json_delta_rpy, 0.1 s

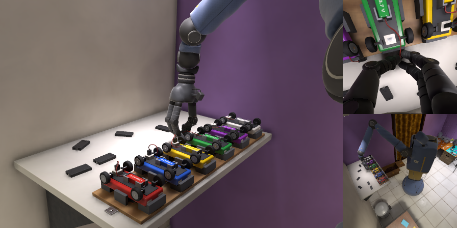R 283 -861 849, 6 14 -99, 82 55 13, 0, tips 0 -8 176, 15 13 178, -15 7 176. Base. Camera 356 109 1231, -4 -95 -31, -100 3 3

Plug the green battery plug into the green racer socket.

{"arm": {"position": {"x": -0.9, "y": 1.5, "z": 9.5}, "rotation": {"roll": -0.8, "pitch": 0.2, "yaw": 3.7}}}
